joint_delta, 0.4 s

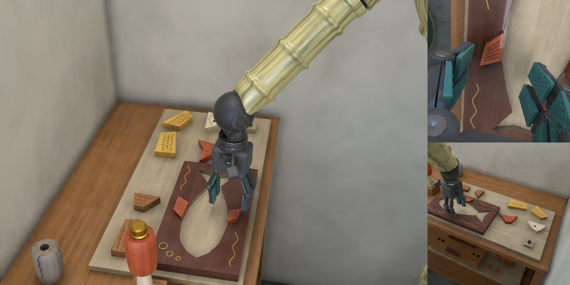R joints 156 6 -9 109 -3 -46 -54, 682 -340 94, 0 0 -100, 72 -70 0, 66. Torso joints 424. Base. Camera 1124 466 906, -36 -73 -58, -90 44 0

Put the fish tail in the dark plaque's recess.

R519572448502434501387500 B500500500
